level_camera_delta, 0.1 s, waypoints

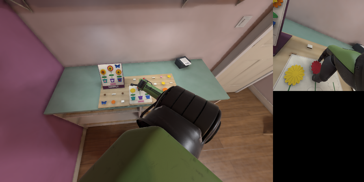R 30 728 512, -13 99 5, 22 -2 98, 34, tips 14 12 125, 15 78 126, 6 44 68, -10 41 61. Base. Head -46 57. Camera 756, 0 84 54, 100 0 0

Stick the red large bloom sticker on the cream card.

R499493494501500500507t500495500i500506500m500500500r500500499 B500500500 E503500
